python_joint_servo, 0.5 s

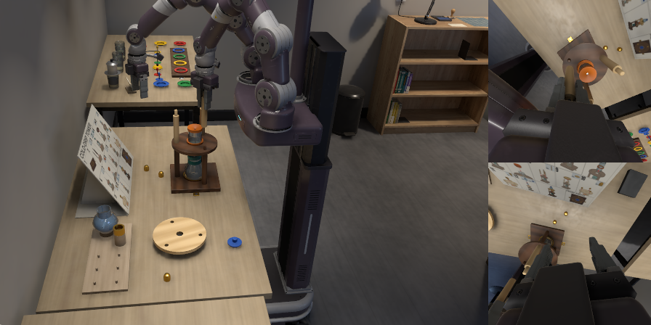R joints 5 32 16 86 0 47 -29, 505 -229 361, -1 0 -100, 42 -91 0, 74. L joints -52 10 23 112 -1 35 97, 265 -66 374, 0 1 -100, 71 -71 -1, 21. Torso joints 806. Base. Camera 405 1521 1103, -16 -84 -52, -99 15 6
right.servo_j([0.087, 0.555, 0.276, 1.495, -0.007, 0.819, -0.513])
right.gripper.move(0.074)
left.servo_j([-0.902, 0.172, 0.404, 1.957, -0.011, 0.614, 1.696])
left.gripper.move(0.021)
torso.move(0.806)
base.move(0.000, 0.000, 0.000)

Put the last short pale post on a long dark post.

right.servo_j([0.099, 0.474, 0.296, 1.561, 0.035, 0.733, -0.433])
left.servo_j([-0.902, 0.204, 0.437, 1.959, -0.013, 0.547, 1.698])
left.gripper.move(0.012)
